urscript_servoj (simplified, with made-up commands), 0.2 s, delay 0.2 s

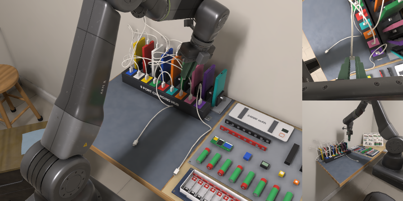R joints 1 41 68 14 80 -74, 590 -21 219, -14 25 -96, 91 -34 -22, 11. Torso joints 528. Base. Camera -119 -424 836, 58 46 -67, 60 -80 -2
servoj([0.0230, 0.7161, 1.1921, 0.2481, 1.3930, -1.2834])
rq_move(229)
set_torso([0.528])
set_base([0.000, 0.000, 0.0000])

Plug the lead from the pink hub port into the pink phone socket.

servoj([0.1131, 0.9153, 0.8364, 0.5843, 1.4762, -1.7359])
rq_move(254)
set_base([0.000, 0.000, -0.0001])
